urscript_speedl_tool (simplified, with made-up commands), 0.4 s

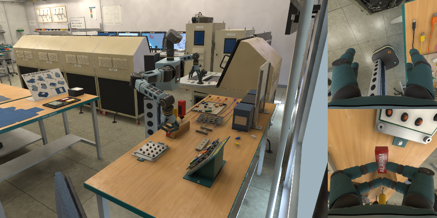R 29 620 1269, 7 98 20, -95 1 31, 11, tips 19 -14 109, 19 13 109, -19 5 108, -19 -5 108. L 320 506 2296, 0 100 0, 70 0 -71, 112, tips 19 66 131, 19 -66 131, -19 -66 131, -19 66 131. Base. Camera 703, 0 35 94, 100 1 0

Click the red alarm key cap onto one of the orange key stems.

right: speedl(in_tool([0.136, 0.198, 0.023, 0.08, 0.00, 0.43]), a=5)
right: rq_move(255)
right: set_thumb([0.000, 0.000, 0.000])
right: set_index([0.000, 0.000, 0.000])
right: set_middle([0.000, 0.000, 0.000])
right: set_ring([0.000, 0.000, 0.000])
left: speedl(in_tool([-0.001, -0.001, 0.000, 0.00, 0.00, 0.00]), a=5)
left: rq_move(0)
left: set_thumb([0.000, 0.000, 0.000])
left: set_index([0.000, 0.000, 0.000])
left: set_middle([0.000, 0.000, 0.000])
left: set_ring([0.000, 0.000, 0.000])
set_base([0.000, 0.000, 0.000])
